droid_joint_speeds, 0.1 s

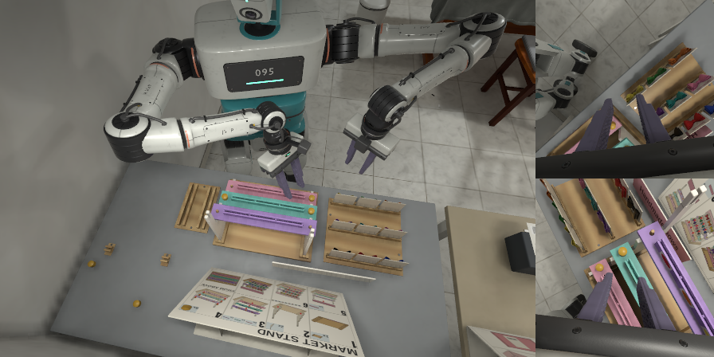R joints 102 14 -98 119 77 -72 -107, 374 55 984, 30 23 -93, 60 -80 0, 42. L joints 126 63 -118 132 105 -84 14, 329 250 1008, 0 0 -100, 77 63 0, 40. Torso joints 387. Base. Camera 723 -49 1730, -47 4 -88, 12 99 -2

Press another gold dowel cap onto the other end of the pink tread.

[0.19, 0.40, 0.05, 0.31, 0.08, -0.29, 0.56, 0.67, 0.00, 0.00, 0.00, 0.00, 0.00, 0.00, 0.00, 0.69, 0.000, 0.000, 0.000, 0.00]
